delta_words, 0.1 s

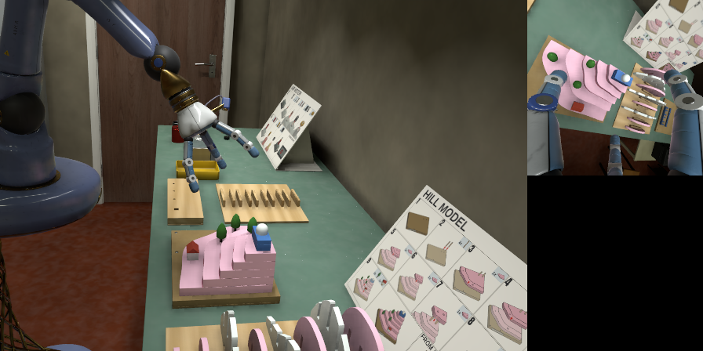R -56 350 922, 57 81 -16, 11 -26 -96, 142, tips 0 -81 147, 71 41 146, -71 41 146. Base. Camera 617, 3 36 93, 100 -9 0

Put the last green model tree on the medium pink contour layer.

done
